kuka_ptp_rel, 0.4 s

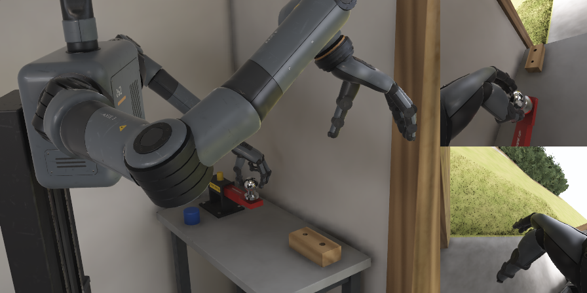R joints 63 62 -30 101 -117 92 -139, 584 -161 1412, 0 0 -100, 100 0 0, 96, tips 17 -13 122, 29 106 123, 6 107 125, -18 107 121. L joints -46 83 -1 107 82 -12 -12, 342 537 1020, -1 2 -100, -98 18 1, 48, tips 17 -14 124, 26 -78 125, 6 -79 125, -13 -40 66. Torso joints 927. Base. Camera 428 -1072 1713, -10 94 -33, 99 9 -7

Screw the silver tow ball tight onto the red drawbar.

R: PTP_REL {A1 -0.04, A2 -0.20, A3 -0.18, A4 -0.28, A5 -0.18, A6 -0.18, A7 -0.11}
L: PTP_REL {A1 3.74, A2 -26.92, A3 6.50, A4 3.31, A5 -42.25, A6 -19.50, A7 33.63}
L: GRIP(46.3)
SET_torso({t1 1.1})
